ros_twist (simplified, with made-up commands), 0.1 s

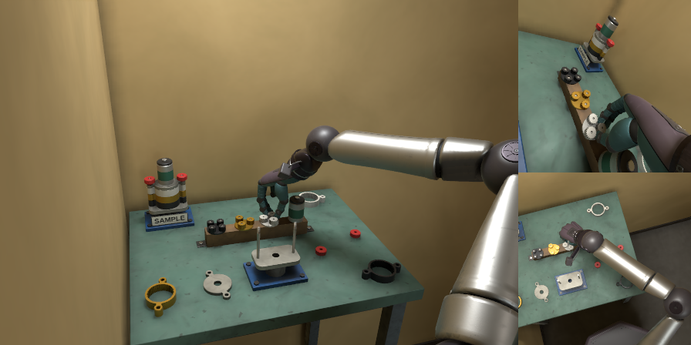R 630 -32 56, 0 1 -100, 91 42 0, 11, tips 16 33 125, 24 59 126, 7 59 125, -10 43 56, -22 42 51. Base. Camera -135 406 585, 80 -42 -43, -45 -89 2

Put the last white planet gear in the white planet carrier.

twist: {linear: {x: 0.001, y: 0.003, z: -0.001}, angular: {x: -0.04, y: 0.02, z: 0.00}}
gripper: {position: 0.010}
thumb: {thumb_x: 0.000, thumb_y: -0.041, thumb_z: 0.006}
index: {index_x: 0.001, index_y: 0.030, index_z: 0.005}
middle: {middle_x: 0.000, middle_y: 0.025, middle_z: 0.005}
ring: {ring_x: 0.000, ring_y: 0.000, ring_z: 0.000}
little: {little_x: 0.000, little_y: 0.000, little_z: 0.000}
cmd_vel: {linear: {x: 0.000, y: 0.000}, angular: {z: 0.00}}
